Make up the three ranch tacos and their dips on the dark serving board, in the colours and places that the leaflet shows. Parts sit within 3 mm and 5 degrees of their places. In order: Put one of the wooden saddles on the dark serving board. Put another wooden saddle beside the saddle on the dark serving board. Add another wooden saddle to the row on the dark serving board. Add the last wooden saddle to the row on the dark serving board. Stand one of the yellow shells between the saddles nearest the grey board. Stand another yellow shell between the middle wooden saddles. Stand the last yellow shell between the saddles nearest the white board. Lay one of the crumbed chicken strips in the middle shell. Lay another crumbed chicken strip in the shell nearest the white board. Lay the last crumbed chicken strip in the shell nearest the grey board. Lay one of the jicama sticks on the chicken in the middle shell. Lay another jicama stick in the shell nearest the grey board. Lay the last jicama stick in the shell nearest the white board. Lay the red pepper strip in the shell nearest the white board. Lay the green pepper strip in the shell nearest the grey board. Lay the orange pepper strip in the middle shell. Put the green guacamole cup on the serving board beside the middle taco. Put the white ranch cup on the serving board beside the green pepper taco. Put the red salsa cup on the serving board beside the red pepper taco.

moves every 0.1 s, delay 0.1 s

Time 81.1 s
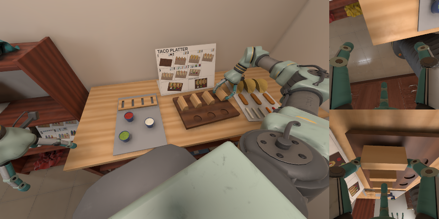C551 R589620383464593489483482403092t500441646i547531647m460523647e616558319 L401598276500600500587500549142t500582647i571459647m429459647e361544218 E471550

R500507498500499499500
R499503499
Rm499500500
hold
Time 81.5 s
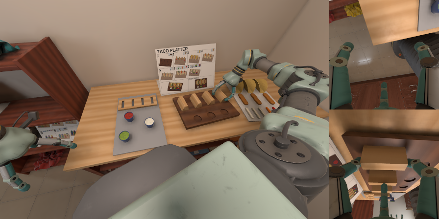C551 R589623383465593488484482403093t500441646i547531646m459524647e615559320 L401598276500600500587500549142t500582647i571459647m429459647e361544218 E471550

hold
Rt500503500i497496500
Rt500501500i499499500
R500498498t500499500i501500500
R500497498t500498500i502501500m498501500
R500496498t500496500i503501500m497502500
R500495498t500496500i504502500m495503500
R500495498t500493500i508502500m486508500
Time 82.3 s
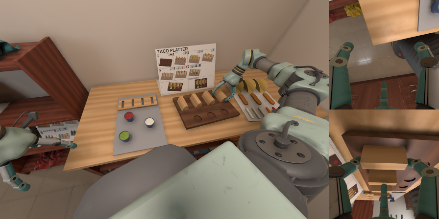C551 R589623383465593488484482403096t500439646i549533646m458524647e615559320 L401598276500600500587500549142t500582647i571459647m429459647e361544218 E471550

R500495499t500497500i505500500
R499496499t500499500
R499495499i501499500
R499494498t500501500
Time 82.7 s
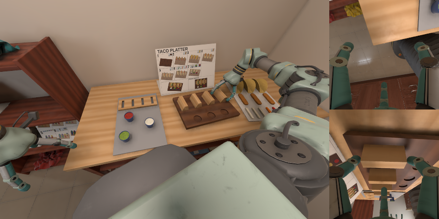C550 R589622383465593488484482403114t500434646i555533646m445532647e615559320 L401598276500600500587500549142t500582647i571459647m429459647e361544218 E471550

R500492498
R500491498
R500490499500502500500
R500489499500503500500
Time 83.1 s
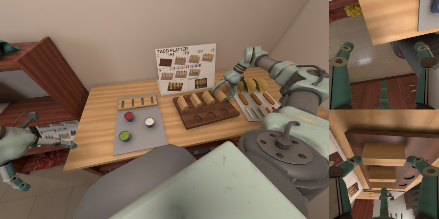C551 R589620383465593488484482403114t500435646i556533647m444532647e616558319 L401598276500600500587500549142t500582647i571459647m429459647e361544218 E471550

R500488499500504500500
R500486499501505500500t500505500i496497500m504498500
R500486500501505500500t500512500i490493500m510494500
R501485500500506500500t500512500i490493500m510494500
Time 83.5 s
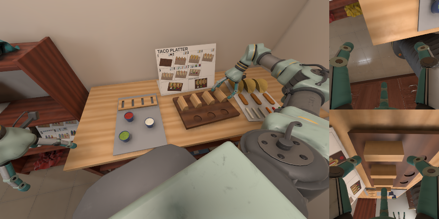C551 R590616383465593490480482404113t500436646i555532646m444532647e616557318 L401598276500600500587500549142t500582647i571459647m429459647e361544218 E471550

R501485501500506499500i489494500m510494500
R502485502500506499500t500504500i489494500m510494500
R503486503500506500500t500503500i489494500m511494500
R504487504500506500500t500505500i490494500m511494500
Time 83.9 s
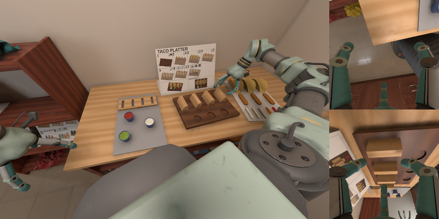C550 R590611384465593493472483405085t500448646i542525647m457525647e617556318 L401598276500600500587500549142t500582647i571459647m429459647e361544218 E471550

R505488505500506500500t500508500i490494500m510494500
R505489506500506499500t500512500i490494500m510494500
R506491508500506499500t500512500i490494500m511494500
R506493509500506499500t500512500i490494500m511494500
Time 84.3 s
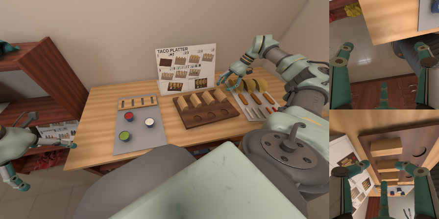C550 R592607387465593496465482408061t500456646i530517647m469518647e617555318 L401598276500600500587500549142t500582647i571459647m429459647e361544218 E471550

R507496509500506500500t500512500i489494500m511494500
R507497509500506500500t500512500i491495500m506496500
R508498509500506500500t500512500i495497500m505497500
R507499509500506499500t500504500i498499499m502499499
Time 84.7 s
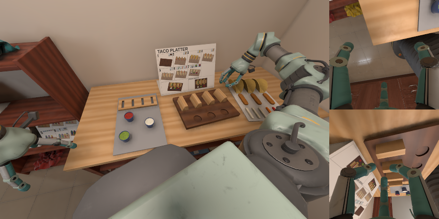C551 R594606390465594498459482411035t500470647i520511647m480512647e614555321 L401598276500600500587500549142t500582647i571459647m429459647e361544218 E471550

R507500509500505499500t500501499i495497498m506497498
R506500508501505499500t500504500i499499500m502499500
R505501507501504500500t500503499i498499499m502499499
R504501505500504500500i499499499m501499499
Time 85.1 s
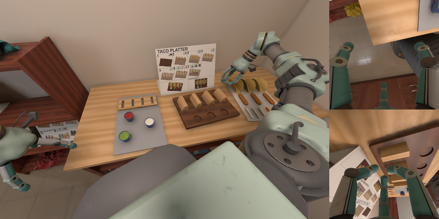C551 R597606394465594500452482414022t500477646i514508646m485509646e612556324 L401598276500600500587500549142t500582647i571459647m429459647e361544218 E471550

R503502504500504500500t500502501i501501501m499500501
R502502503t500502500i498499500m502499500
R502502501500502499500
R501502500t500501500i501500500m500501500
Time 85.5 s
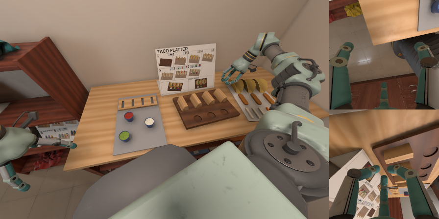C551 R599608397465594502448482417019t500481646i514508646m485508646e610556325 L401598276500600500587500549142t500582647i571459647m429459647e361544218 E471550

Ri502501501m498501501
R500501499
hold
hold
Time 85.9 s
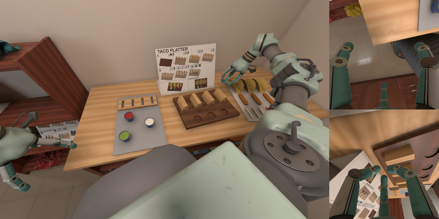C551 R599609397466594502447483417019t500482646i515508646m485509646e609556326 L401598276500600500587500549142t500582647i571459647m429459647e361544218 E471550

hold
hold
B498495501
B494488503
B489480504
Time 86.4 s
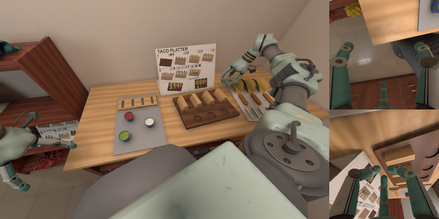C550 R600609397466594502447483417020t500482646i515508647m485509647e610556326 L401598276500600500587500549142t500582647i571459647m429459647e362544218 E471550

B485472505
B482464507
B479457509
B476452510
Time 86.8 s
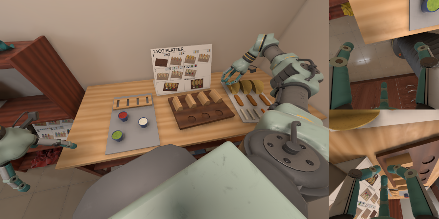C550 R600609397466594502447483417020t500482646i515508647m485509647e611556326 L402598276500600500587500549142t500582647i571459647m429459647e363544218 E471550

B474447511
B472443511
B471441512
B470439512
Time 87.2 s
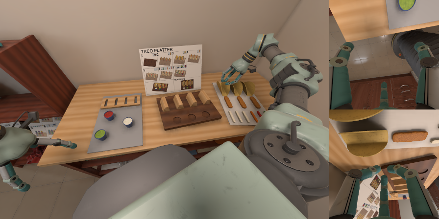C551 R600609397466594502447483417020t500482646i515508647m485509647e610556326 L402598276500600500587500549142t500582647i571459647m429459647e362544218 E471550

B469437513
B469438513
B470440512
B471442511
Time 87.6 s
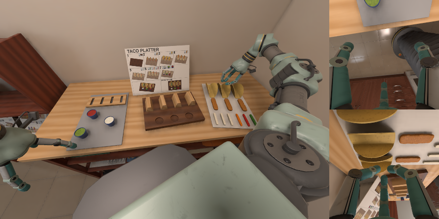C550 R600609397466594502447483417020t500482646i515508647m485509647e612556327 L401598276500600500587500549142t500582647i571459647m429459647e365544218 E471550

B473446511
B475451510
B478456509
B481462508
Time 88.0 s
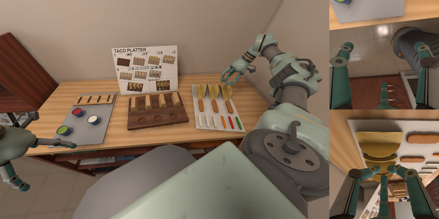C551 R599609397466594502447483417020t500482646i515508647m485509647e608556326 L401598276500600500587500549142t500582647i571459647m429459647e360544218 E471550

B485469506
B489477504
B493485503
B496493502
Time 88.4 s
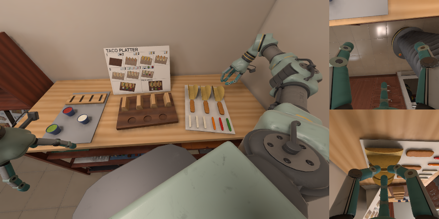C551 R598609397466594502447483417020t500482646i515508647m485509647e608556326 L400598276500600500587500549142t500582647i571459647m429459647e360544218 E471550

hold
hold
hold
hold
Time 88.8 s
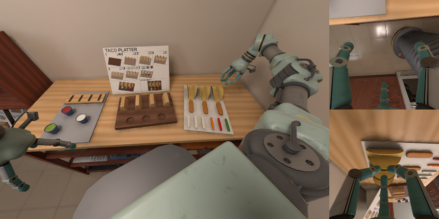C550 R599609397466594502447483417020t500482646i515508647m485509647e609556326 L401598276500600500587500549142t500582647i571459647m429459647e361544218 E471550

hold
hold
hold
hold
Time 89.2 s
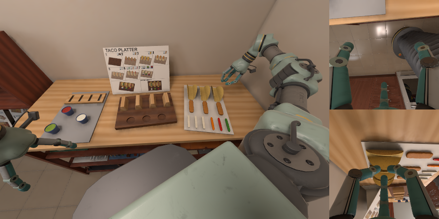C551 R600609397466594502447483417020t500482646i515508647m485509647e609556326 L401598276500600500587500549142t500582647i571459647m429459647e361544218 E471550

R499498498
R504499497
R511501497500501500500
R515507496
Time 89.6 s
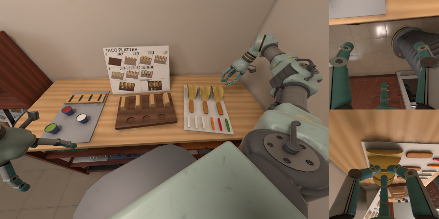C551 R600609397466594502447483417020t500482646i515508647m485509647e609556326 L401598276500600500587500549142t500582647i571459647m429459647e362544218 E471550

R516515496500502500500
R510517496
R503513497
R498506498
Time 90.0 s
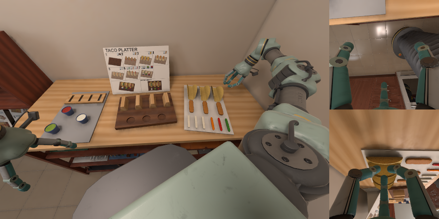C551 R605614396466594503445482418020t500482646i515508647m485509647e609558326 L401598276500600500587500549142t500582647i571459647m429459647e361544218 E471550

R498502498
hold
hold
hold
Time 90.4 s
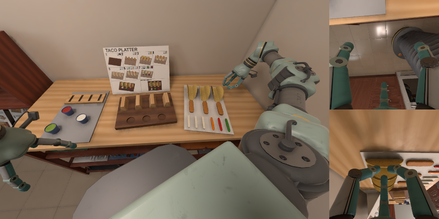C551 R605616396466594503445483418020t500482646i515508647m485509647e609559326 L401598276500600500587500549142t500582647i571459647m429459647e361544218 E471550

R498500498
R495505498501501500500
R492510498
R492514498
R493513498
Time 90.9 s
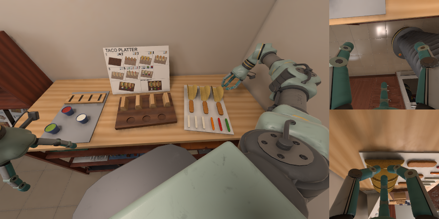C551 R603619396466594504445483418020t500482646i515508647m485509647e610560325 L401598276500600500587500549142t500582647i571459647m429459647e361544218 E471550

R494510499
R496506499t500505500i496498500m505497500
hold
R499500498t500505500i495498500m505497500
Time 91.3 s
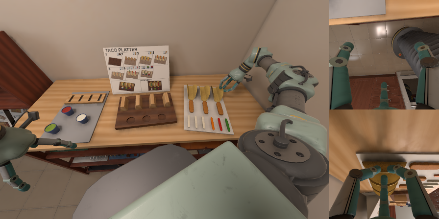C551 R602623396466594504445483418016t500484647i514508647m486508647e610561325 L401598276500600500587500549142t500582647i571459647m429459647e361544218 E471550

Rt500505500i495497500m505497500
Rt500505500i495497500m505497500
Rt500505500i495497500m505497500
Rt500505500i499500499m501500499
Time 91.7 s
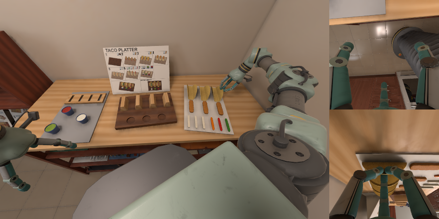C551 R602623396466594504445483418005t500490647i509505647m491505648e610562325 L401598276500600500587500549142t500582647i571459647m429459647e361544218 E471550

Rt500506499
Rt500503498i494497497m508496496
Rt500504496i491495495m511493494
Rt500504497i491495496
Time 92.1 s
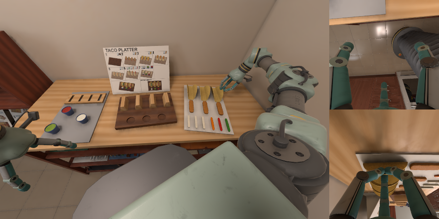C551 R602623396466594504445483418002t500493647i508504647m491506648e610562324 L401598276500600500587500549142t500582647i571459647m429459647e361544218 E471550

Ri492496496
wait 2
R499496498
R499491498
R499484498
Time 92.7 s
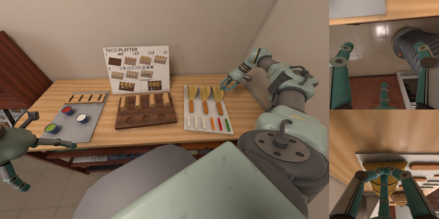C551 R601623396466594504445483418001t500492646i507503646m492505647e610562324 L401598276500600500587500549142t500582647i571459647m429459647e361544218 E471550

R496475496
R488468493
R475463487500499500500
R462463481500498500500
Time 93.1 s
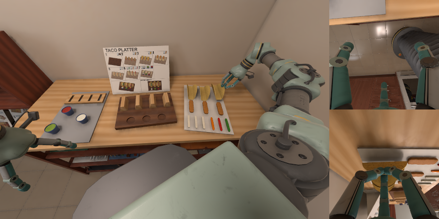C551 R600616396466594504445483418001t500492646i507503646m492505647e612559323 L401598276500600500587500549142t500582647i571459647m429459647e361544218 E471550

R452468476500497501500
R446475474500497501500
R443482473500497501500 L500499499
R442487474500497501500
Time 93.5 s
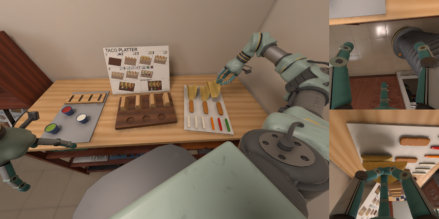C550 R584604388466594503447483417001t500492646i507503646m492505647e617555317 L401598276500600500587500549142t500582647i571459647m429459647e361544218 E471550

R441490474500496502500
R441492475
R440494476499497501500
R439496478500497501500
